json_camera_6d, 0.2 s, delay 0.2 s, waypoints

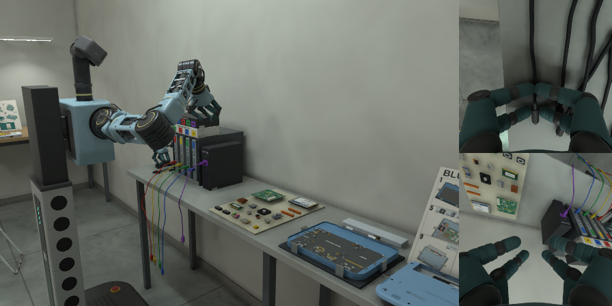R -75 -132 1389, 28 71 64, -85 -12 51, 36, tips 19 -26 111, 19 26 111, -19 18 131, -19 -19 131. L -396 76 2097, 1 97 24, 68 17 -72, 0, tips 19 6 110, 19 -9 110, -19 -13 109, -19 13 109. Base. Camera 1324, -1 -97 -24
{"right": {"position": [-0.075, -0.132, 1.389], "rotation": [-0.446, 0.690, -0.570, -0.849, -0.124, 0.514], "gripper": 0.036, "thumb": [0.019, -0.026, 0.111], "index": [0.019, 0.026, 0.111], "middle": [-0.019, 0.018, 0.131], "ring": [-0.019, -0.019, 0.131]}, "left": {"position": [-0.396, 0.076, 2.097], "rotation": [0.738, -0.169, 0.654, 0.675, 0.170, -0.718], "gripper": 0.000, "thumb": [0.019, 0.006, 0.110], "index": [0.019, -0.009, 0.110], "middle": [-0.019, -0.013, 0.109], "ring": [-0.019, 0.013, 0.109]}, "base": [0.000, 0.000, 0.000]}

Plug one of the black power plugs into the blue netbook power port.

{"right": {"position": [-0.075, -0.132, 1.389], "rotation": [-0.447, 0.690, -0.569, -0.849, -0.126, 0.513], "gripper": 0.036, "thumb": [0.019, -0.026, 0.111], "index": [0.019, 0.027, 0.111], "middle": [-0.019, 0.018, 0.131], "ring": [-0.019, -0.019, 0.131]}, "left": {"position": [-0.397, 0.079, 2.098], "rotation": [0.739, -0.169, 0.652, 0.673, 0.171, -0.719], "gripper": 0.000, "thumb": [0.019, -0.002, 0.102], "index": [0.019, 0.005, 0.098], "middle": [-0.019, 0.001, 0.099], "ring": [-0.019, -0.001, 0.099]}, "base": [0.000, 0.000, 0.000]}
